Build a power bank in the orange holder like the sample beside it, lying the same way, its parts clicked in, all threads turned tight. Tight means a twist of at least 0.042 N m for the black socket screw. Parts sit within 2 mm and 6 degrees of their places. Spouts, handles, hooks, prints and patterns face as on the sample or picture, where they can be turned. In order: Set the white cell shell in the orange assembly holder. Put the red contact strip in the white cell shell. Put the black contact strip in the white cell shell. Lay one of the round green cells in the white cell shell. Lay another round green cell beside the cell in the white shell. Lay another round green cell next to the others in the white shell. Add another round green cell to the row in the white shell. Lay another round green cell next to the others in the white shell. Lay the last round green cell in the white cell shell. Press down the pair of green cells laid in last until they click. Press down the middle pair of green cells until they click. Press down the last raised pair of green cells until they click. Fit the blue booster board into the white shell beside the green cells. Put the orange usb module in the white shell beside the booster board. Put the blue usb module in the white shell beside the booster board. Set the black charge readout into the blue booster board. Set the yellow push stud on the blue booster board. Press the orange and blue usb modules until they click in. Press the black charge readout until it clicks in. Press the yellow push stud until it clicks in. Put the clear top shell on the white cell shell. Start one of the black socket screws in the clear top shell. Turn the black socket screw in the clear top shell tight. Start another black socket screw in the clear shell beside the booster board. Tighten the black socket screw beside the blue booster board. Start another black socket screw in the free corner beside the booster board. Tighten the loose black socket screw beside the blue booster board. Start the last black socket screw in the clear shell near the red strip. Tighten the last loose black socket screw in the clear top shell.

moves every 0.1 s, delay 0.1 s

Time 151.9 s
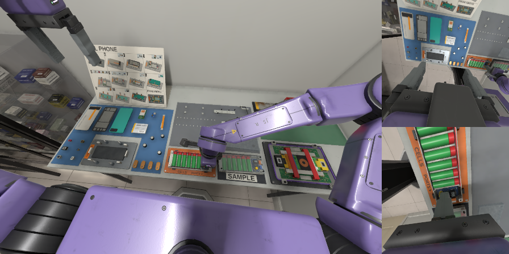C558 R516635289500600500510500600000e590541290 L426548332500600500599500488094e386527266 E507558

R499509497
R500509499
R500509500
R500507500
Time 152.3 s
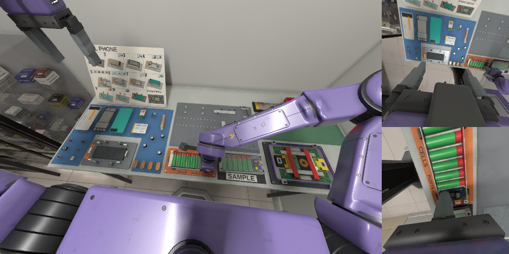C558 R516636287500600500510500600000e589541291 L426548332500600500599500488094e386527266 E507558

R501505500
R501503500
R501501500
hold
